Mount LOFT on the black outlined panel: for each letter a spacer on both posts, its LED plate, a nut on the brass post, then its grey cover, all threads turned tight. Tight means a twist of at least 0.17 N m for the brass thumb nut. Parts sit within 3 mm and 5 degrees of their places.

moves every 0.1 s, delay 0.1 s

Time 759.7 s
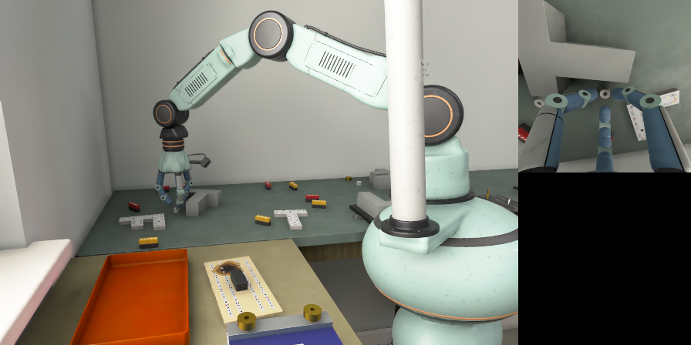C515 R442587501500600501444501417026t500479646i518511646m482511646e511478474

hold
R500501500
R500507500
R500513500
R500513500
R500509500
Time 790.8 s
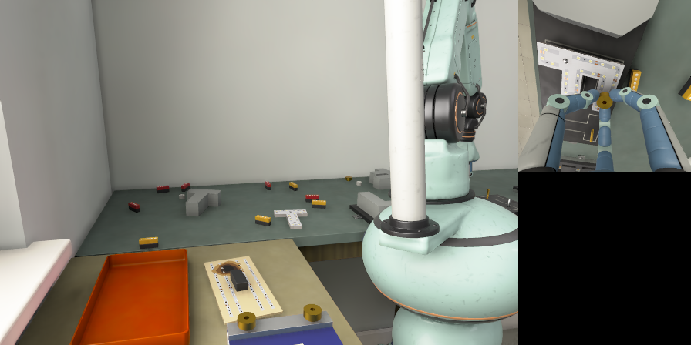C515 R652582517501600500527500596019t500483645i515508646m485509645e616444489

R501501500500561501500
R501501500500559500500
R500501500500559500500
R500501500500560500500m510492494
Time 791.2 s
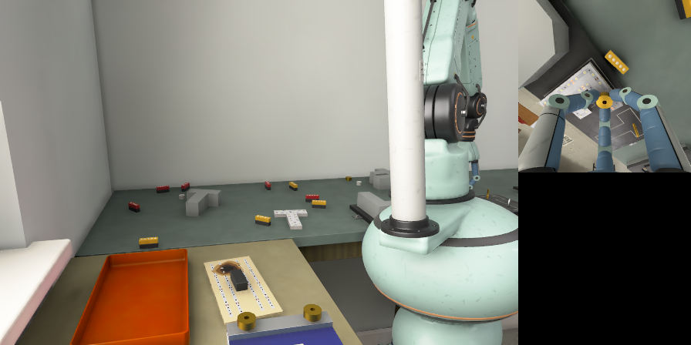C515 R652582517500600500592500539019t500483645i515508646m485509645e617444489

R500501500500560500500t500508496
R500501500500560500500
R500501499500561500500
R500501499500560500500
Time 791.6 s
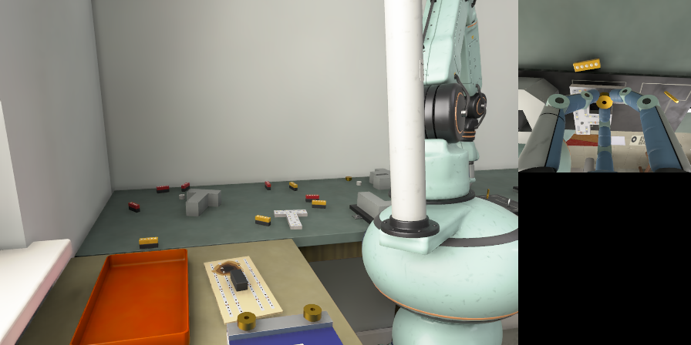C515 R652582517501600500588499453019t500482645i515508646m484509645e617444490

R500501499500561500500
R499501500500559500500
R499500500500559500500
R499500500500561500500
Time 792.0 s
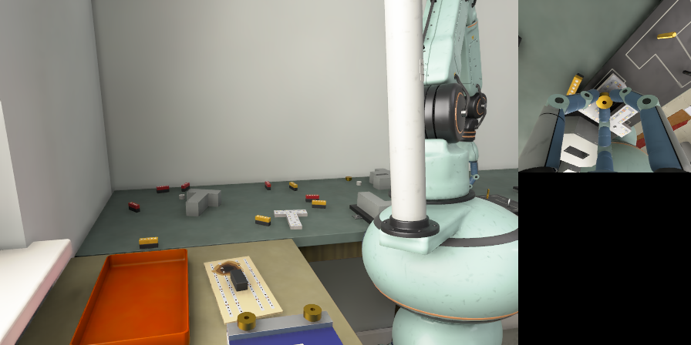C515 R652582517500600500519500402019t500483645i515508646m484509645e617444489

R499501500500560500500
R499501500500560500500
R499500500500556500500
R500500500500534500500
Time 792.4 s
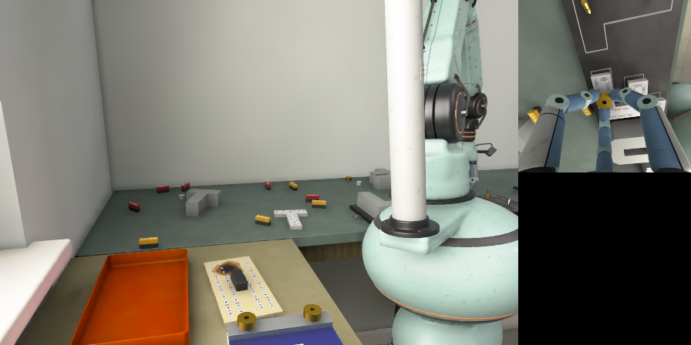C515 R652582517500600500437500422019t500483645i515508646m484509645e617444489

R500501500500513500500i487494494m510493495
hold
hold
R499500500500495500500t500506497i490495495m508495496
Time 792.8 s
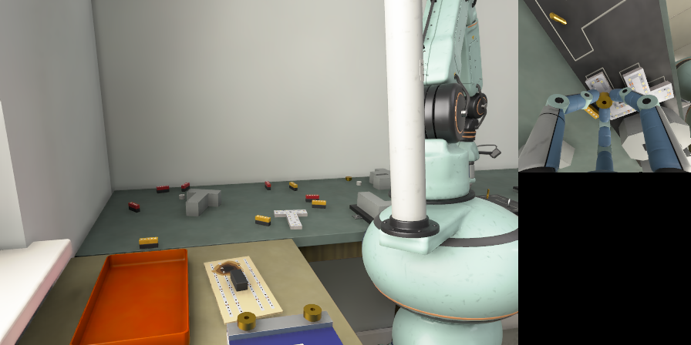C515 R652582517500600500428500430019t500483645i515508646m484509645e617444489

R499501500500487500500t500502499i497498499m503498499
R500501501500468500500t500499500i501501500m499501500
R500500501500450500500t500497500i503502500m497502500
R500501500500442500500t500497500m497502500
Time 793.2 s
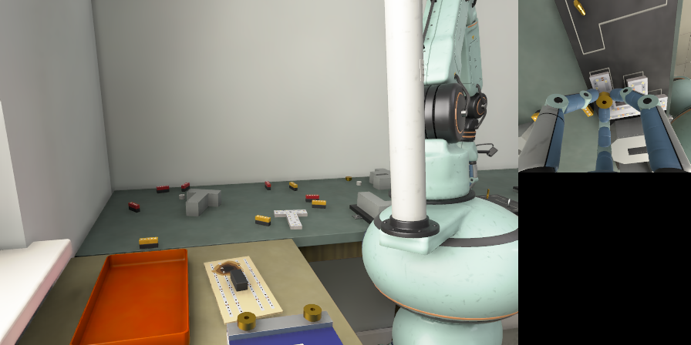C515 R652582517500600500465500406024t500480646i517510646m482510646e617444489

R500501500500439500500
R500500500500439500500i503501500
R500500500500441500500t500498501i503502501m499501501
R500500500500441500500m499501501
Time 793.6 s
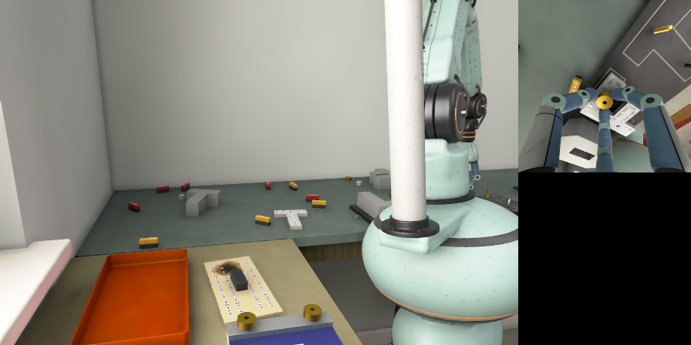C515 R652582517500600500552500415029t500478646i519511646m480511646e617444490

R500500500500439500500t500498501m498501501
R500500500500439500500t500498500i501501500
R500500500500439500500
R500500500500441500500t500499500
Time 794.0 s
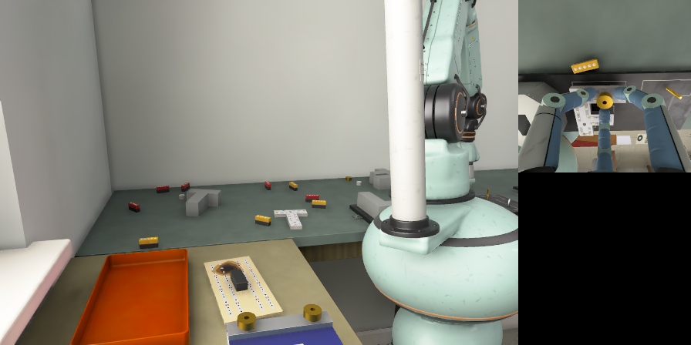C515 R652582517500600500599500489033t500476646i521512647m479512647e617444490

R500500500500441500500
R500500500500441500500
R500500500500439500500
R500500500500441500500
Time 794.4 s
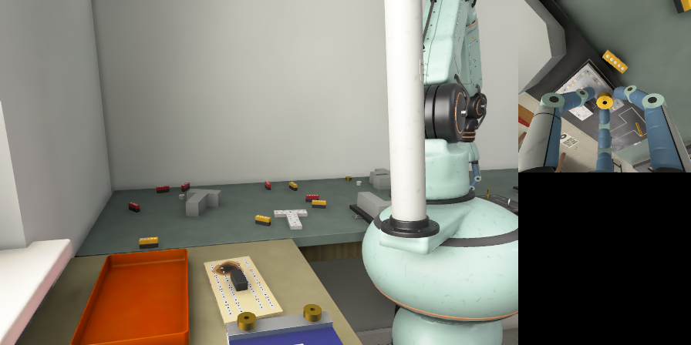C515 R652582517500600500572500570033t500475646i521512647m479512647e617444490

R500500500500439500500
R500500500500440500500
R500500500500440500500
R500500500500440500500
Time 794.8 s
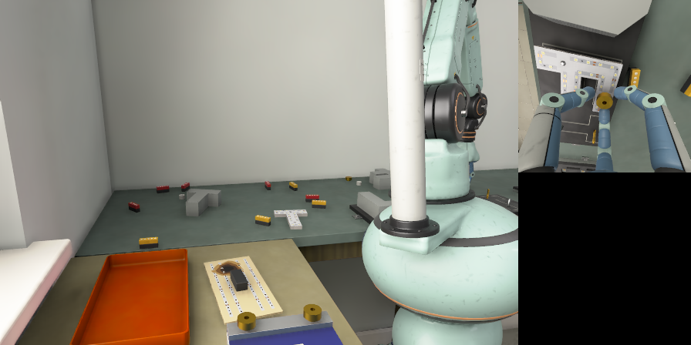C515 R652582517500600500490500599033t500475646i521512647m479512647e617444489

R500500500500440499500
R500500500500440499500
R500500500500440500500
R500500500500440500500
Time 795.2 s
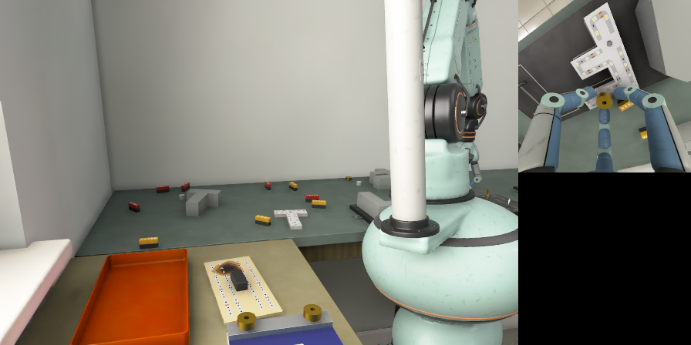C515 R652582517500600500416500554033t500475646i521512647m479512647e617444489

R500500500500440500500
R500500500500440499500
R500500500500443499500
R500500500500465500500
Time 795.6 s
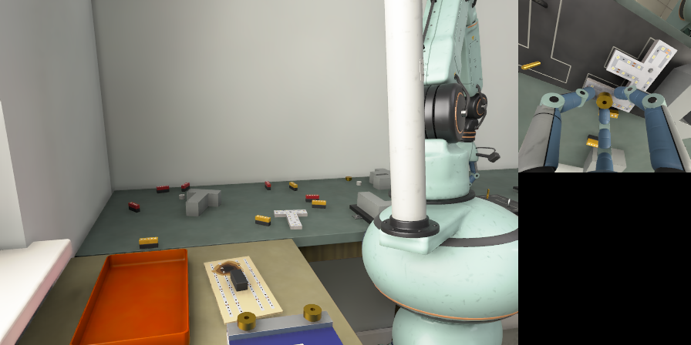C515 R652582517500600500405500470033t500475646i521512647m479512647e617444490

R500500500500487500500
hold
hold
R500500500500501500500t500505500i496497500m505498500
R500500500500502500500
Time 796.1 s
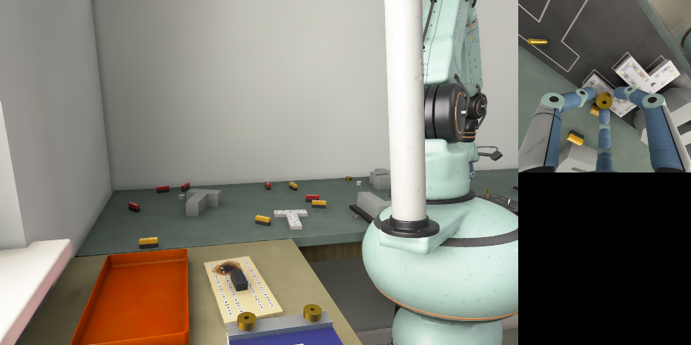C515 R652582517500600500409500459033t500475646i521512647m479512647e617444490

R500500500500503500500t500505500i496497500m505498500
R500500500500506500500t500505500i496498500m505497500
R500500500500514500500t500505500i496498500m504497500
R500500500500524500500t500499500i498499500m500499500
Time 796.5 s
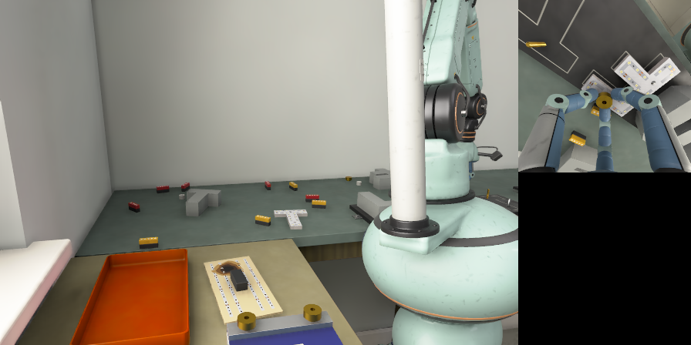C515 R652582517500600500406500466022t500481647i517509647m484510647e617444489

R500500500500539500500t500504498i494497497m505496497
R500500500500552500500t500508496i489494494m511493494
R500500500500556500500t500512494i486493492m515491491
R500500500500557500500t500511495m514491492
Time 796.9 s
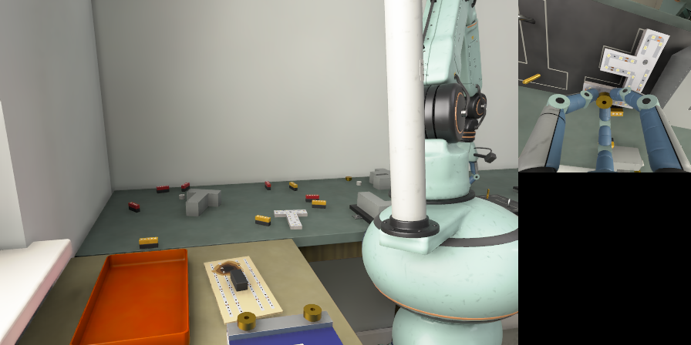C515 R652582517501600500404501529020t500482646i515508646m485509647e617444490

R500500500500558501500
R500499500500558501500
R500499500500558500500
R500500500500558500500
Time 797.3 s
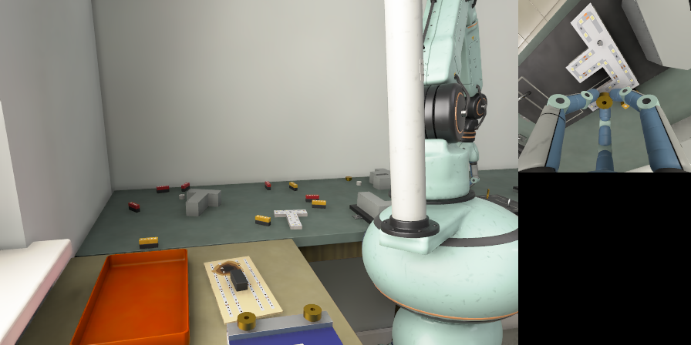C515 R652583517500600500460500592019t500482646i515508646m485509646e617445490

R500499500500558500500
R500499500500558500500
R500500500500559500500
R500499500500559500500
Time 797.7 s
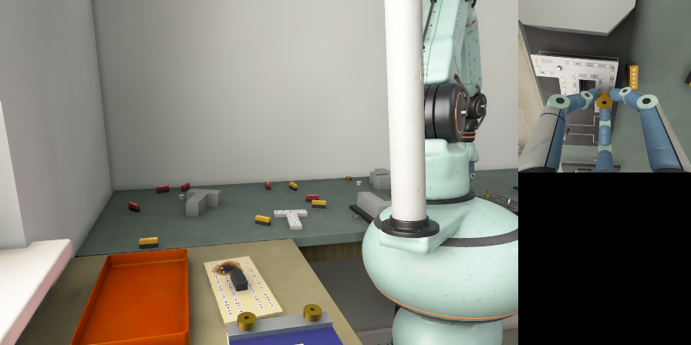C515 R652583517501600500554500584019t500482646i515508646m485509646e617445490

R500499500500559500500
R500499500501558500500
R500499500501558500500
R500499500500559500500i487494493m513490492
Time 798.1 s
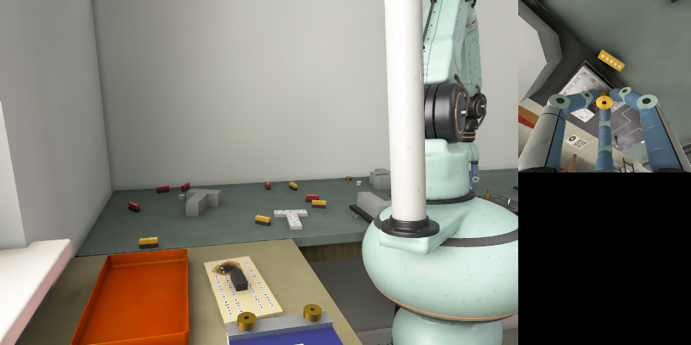C515 R652583517500600500597500523019t500482646i515508646m485509646e617445490

R500499500500559500500
R500499500500558500500
R500499500500559500500
R500499500500558500500
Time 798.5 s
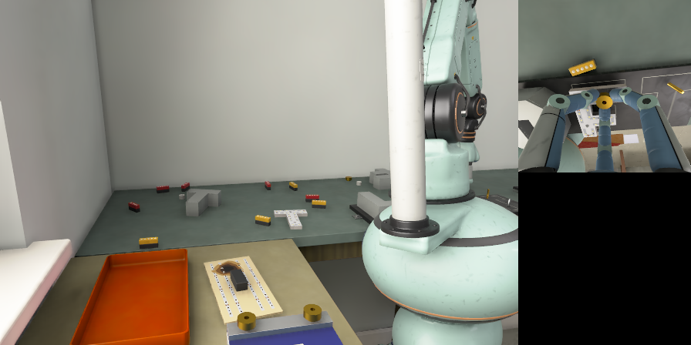C515 R652583517500600500580500440019t500482646i515508646m485509646e617445490

R499499500500558500500
R499499500500558500500
R500499500500559500500
R500499500500558500500
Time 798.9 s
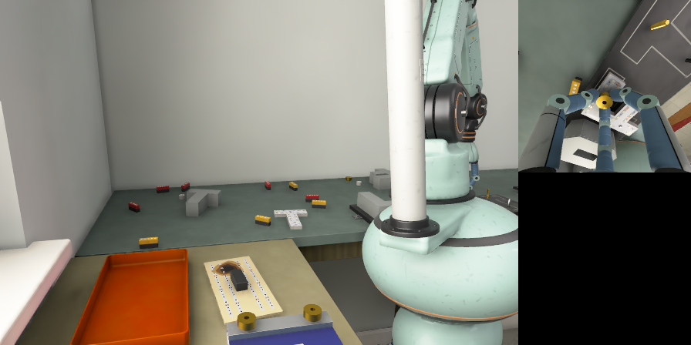C515 R652583517500600500506500400019t500482646i515508646m485509646e617445490

R500499500500559500500
R500499500500555500500
R500499500500534500500
hold
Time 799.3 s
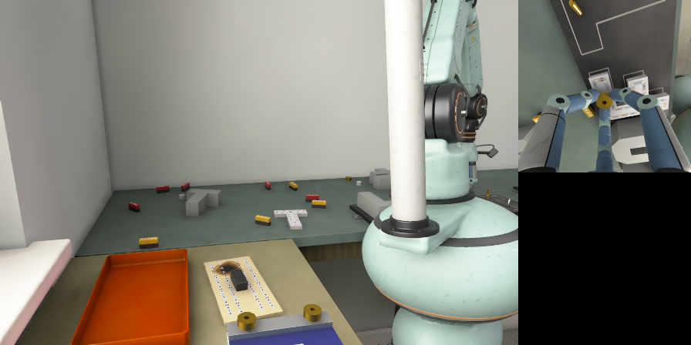C515 R652583517500600500432500427019t500482646i515508646m485509646e617445490

hold
R500499500500500499500
hold
R500499500500500500500
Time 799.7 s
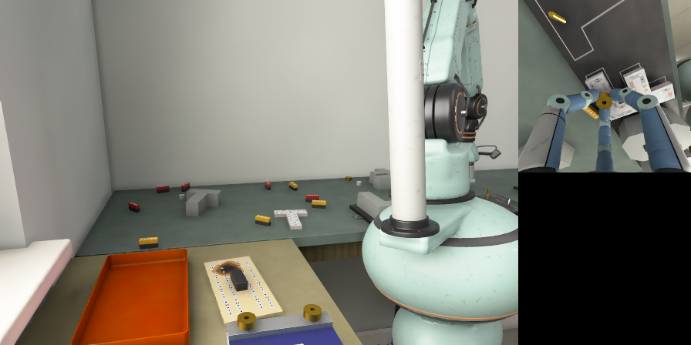C515 R652583517501600500428500430019t500482646i515508646m485509646e617445490

R500499500500499500500t500508497i490495496m510493495
R500499500500495500500t500503499i497498499m503497499
R500499500500487500500t500499500i501501500m499501500
R500499500500469500500t500497500i503501500m498502500
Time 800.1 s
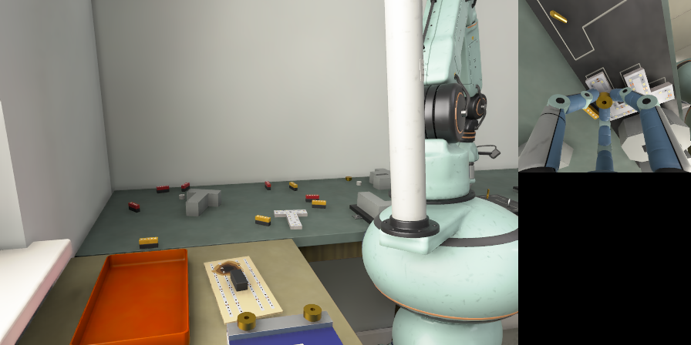C515 R652583517500600500433500426020t500482647i515509647m484509647e617444490

R500499500500451500500t500495499i504502499m496503499
R500500500500442500500t500496500
R500500500500440500500t500498500i503501500m497502500
R500500500500439500500t500499500
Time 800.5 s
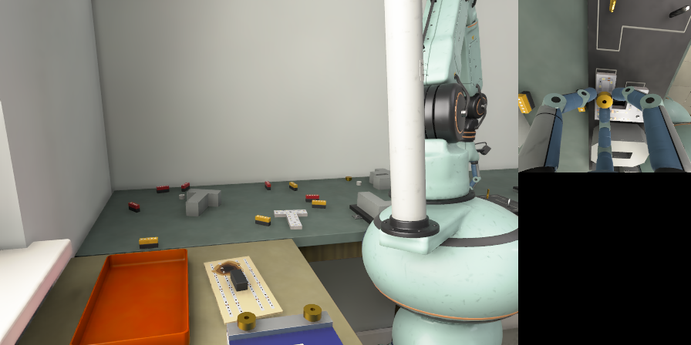C515 R652582517500600500499500400029t500477646i519511646m480511646e617444489

R500500500500440500500t500499500i501501500
R500500500500440500500i501501500
R500500500500441500500
R500500500500440500500
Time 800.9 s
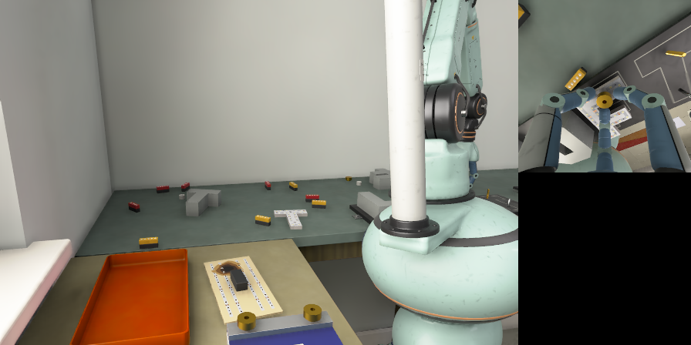C515 R652582517500600500578500437032t500476646i521512646m480512647e617444489

R500500500500441500500
R500500500500439500500
R500500500500439500500
R500500500500440500500
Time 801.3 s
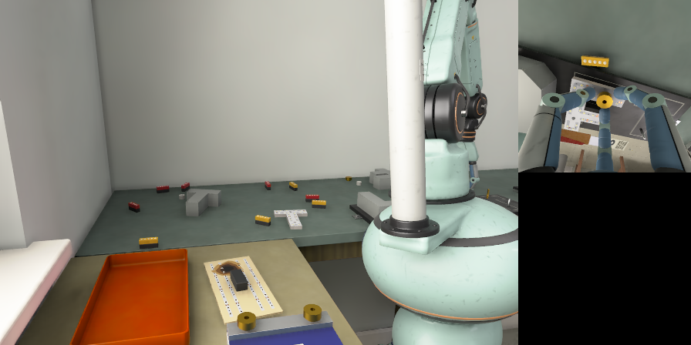C515 R652582517500600500598500522032t500476646i521512646m480512647e617444489

R500500500500441500500
R500500500500440500500
R500500500500440500500
R500500500500441500500
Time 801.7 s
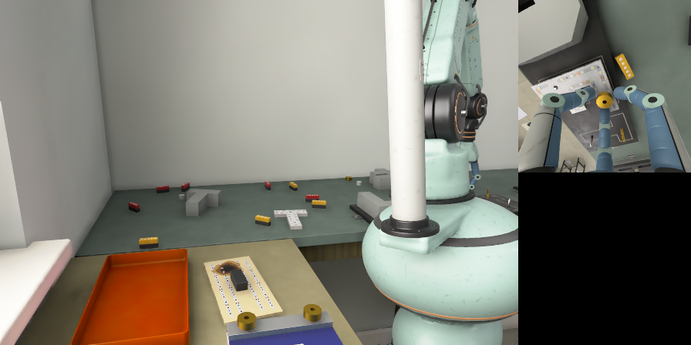C515 R652582517500600500544500590032t500476646i521512646m480512647e617444489

R500500500500441500500
R500500500500440499500
R500500500500440499500
R500500500500439500500
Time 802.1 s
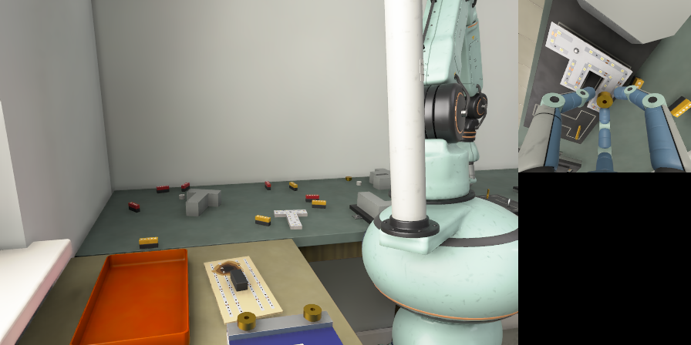C515 R652582517500600500458500591032t500476646i521512646m480512647e617444489

R500500500500439500500
R500500500500439500500
R500500500500441500500
R500500500500440499500
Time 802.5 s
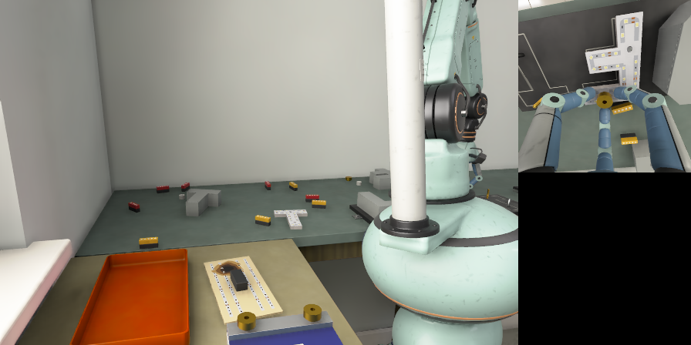C515 R652582517500600500402500522032t500476646i521512646m480512647e617444489

R500500500500445499500
R500500500500464500500
R500500500500487500500
hold
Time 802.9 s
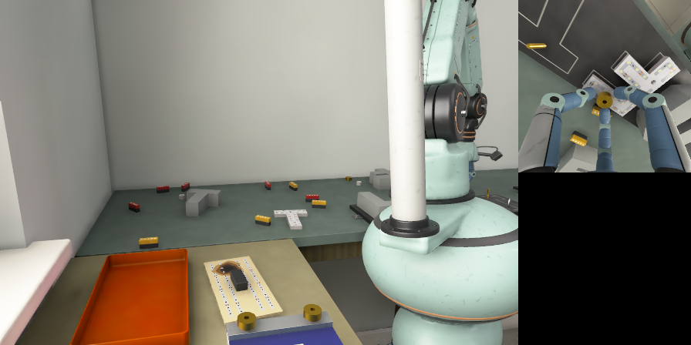C515 R652582517500600500409500460032t500476646i521512646m480512647e617444489

hold
R500500500500501500500t500504500i497498500m504497500
R500500500500502500500
R500500500500503500500t500504501i497498501m504497500
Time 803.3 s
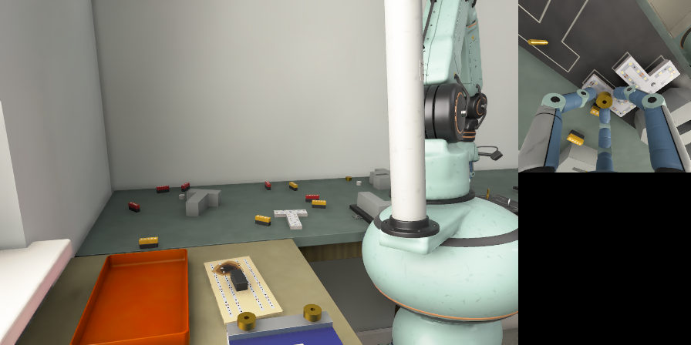C515 R652582517500600500408500460027t500479646i519511646m482510647e617444489

R500500500500506500500t500504501i497498501m505497500
R500500500500514500500t500505500i496498500m505497500
R500500500500525500500i495497500m500500499
R500501500500539500500t500502499i498499499m502498499
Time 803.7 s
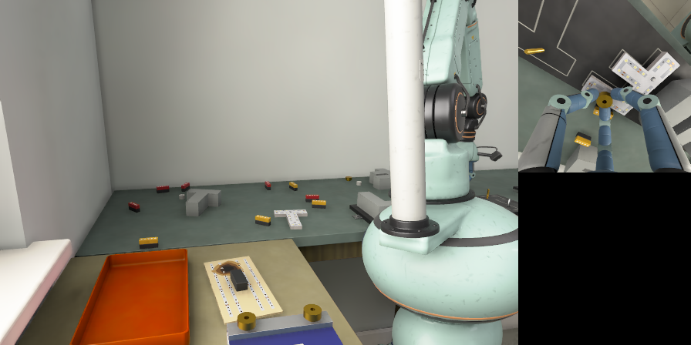C515 R652582517500600500402501480021t500482647i517509647m484510648e617444489

R500501500500552500500t500506497i493497496m508495496
R500500500500557500500t500510496i489495494m513492494
R500500500500558500500t500513494i485492492m516490491
R500500500500559501500m515490492
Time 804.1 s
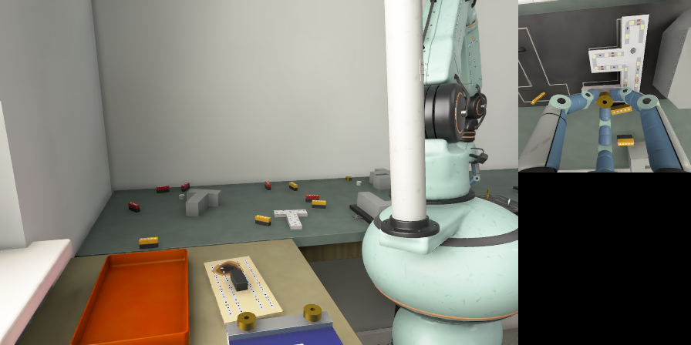C515 R652582517501600500425501566019t500483647i516508646m486509647e617444490

R500500500500559501500
R500500500500558500500
R499500500500558500500i485493493
R499500500500558500500
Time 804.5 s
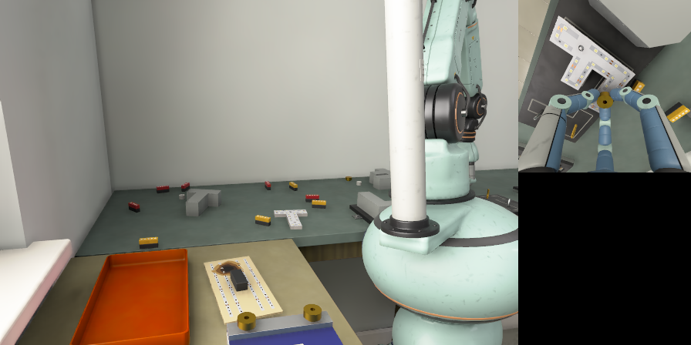C515 R652583517500600500493500600019t500483647i515508646m485509647e617445490

R500500500500558500500
R500500500500559500500
R500500500500558500500
R500500500500558500500
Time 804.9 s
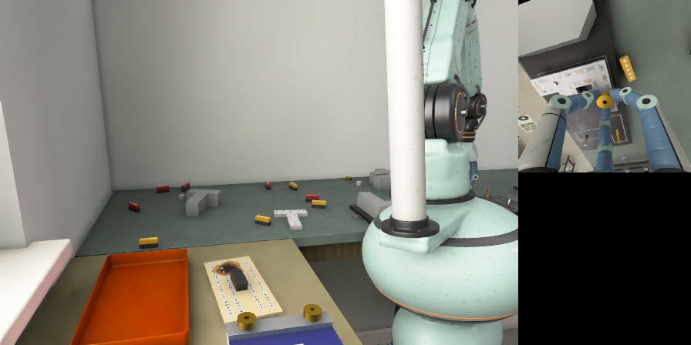C515 R652583517501600500578500562019t500483647i515509647m485509647e617445490

R500499500501559500500
R500499500501558500500
R500500500500558500500
R500500500500559500500
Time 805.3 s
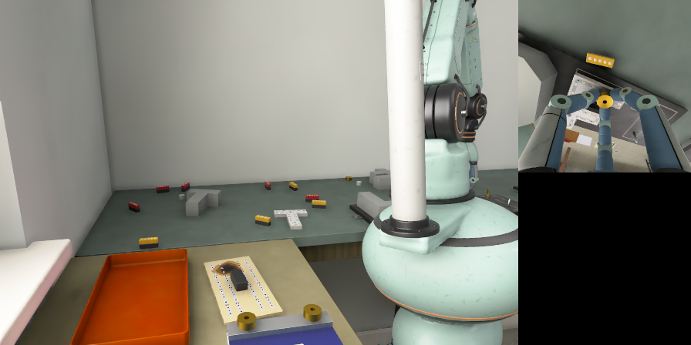C515 R652583517500600500598499480019t500483647i516509647m486509647e617445490

R500499500500559500500
R500499500500558500500
R500500500500558500500
R500500500500559500500
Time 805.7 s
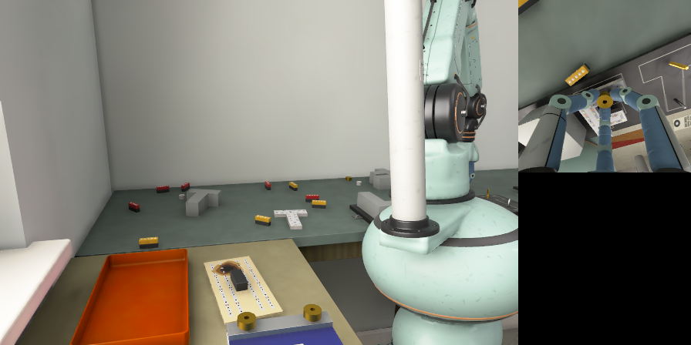C515 R652583517500600500557500418019t500483647i516509647m486509647e617445490

R500499500500559500500
R500499500500559500500i485493492m514489492
R500500500500559500500
R500500500500557500500
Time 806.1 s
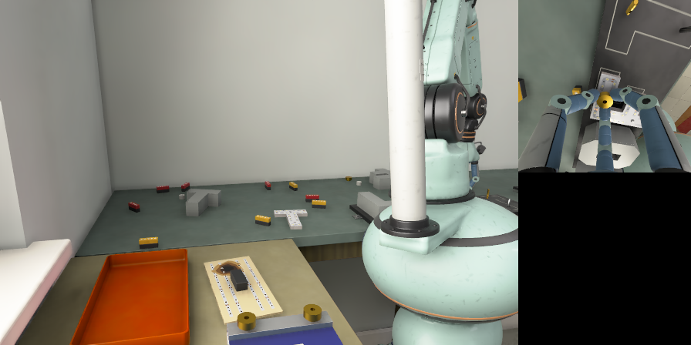C515 R652583517500600500473500404019t500483647i515509647m485509647e617445490

R500499500500554500500
R500499500500534500500
hold
Rt500510495i487494493m512491493
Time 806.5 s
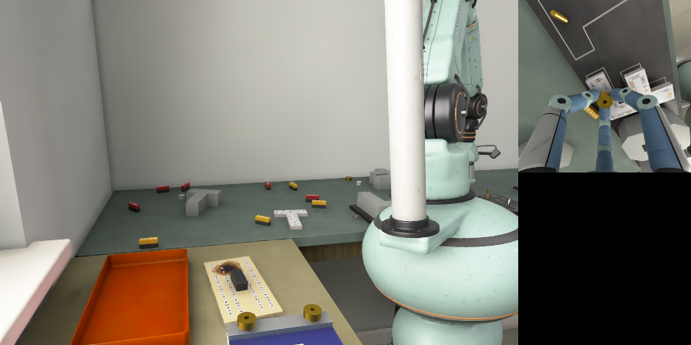C515 R652583517500600500429500430019t500483647i515509647m485509647e617445490

Rt500508497i490495495m510492495
hold
Rm511492494
Rt500509496
R500499500
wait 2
R500499500500496500500t500504498i495497497m506496497
R500499500500487500500t500500501i499500500m501500500
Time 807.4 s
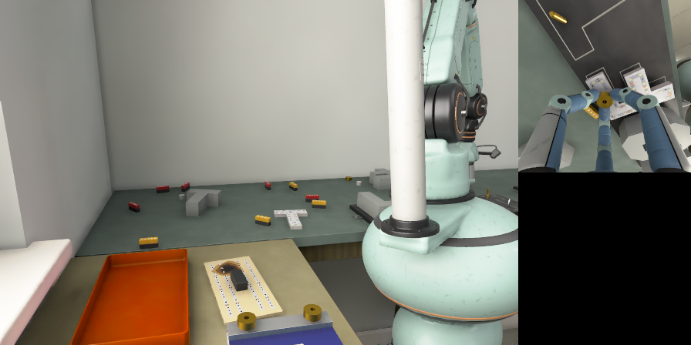C515 R652582517500600500432500427020t500482647i516509647m484509647e617445490

R500499500500468500500t500498500i502501500m498501500
R500499500500450500500t500496500i504502500m497502500
R500499499500442500500t500493499i506503499m494504499
R500500499500440500500t500495499
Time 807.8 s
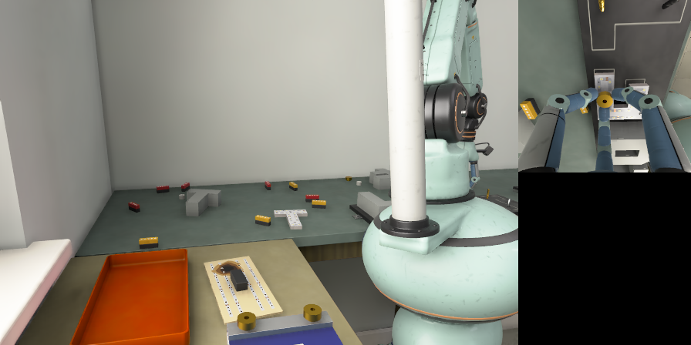C515 R652582517500600500488500401028t500478647i519511647m481510647e617444489

R500500500500440500500i502501500m497502499
R500500500500439500500m500501500
R500500500501439500500t500501500
R500500500501441500500
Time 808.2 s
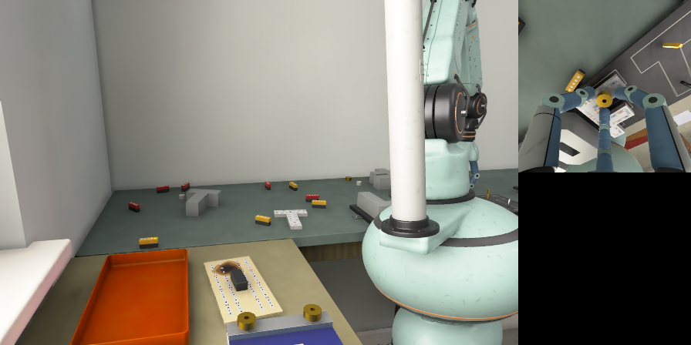C515 R652582517500600500571500429034t500475647i521513647m479513647e617444489

R500500500500441500500
R500500500500440500500
R500500500500441500500
R500500500500439500500
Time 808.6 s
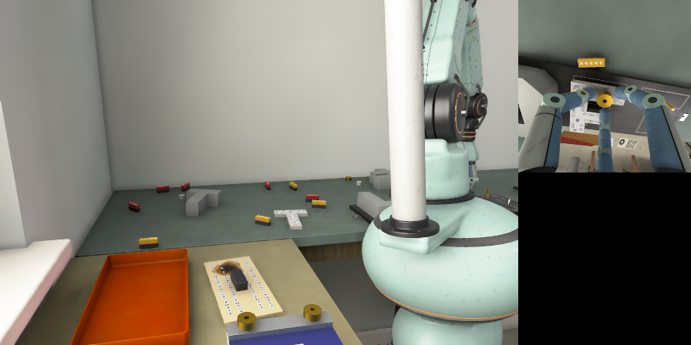C515 R652582517500600500600500510033t500476647i521513647m479513647e617444489

R500500500500439500500
R500500500500441500500
R500500500500441500500
R500500500500440499500
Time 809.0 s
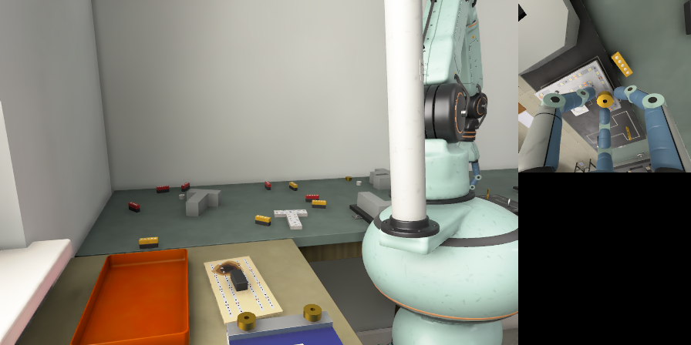C515 R652582517500600500554500584033t500476647i521513647m479513647e617444489

R500500500500440499500
R500500500500440500500
R500500501500440500500
R500500500500441500500
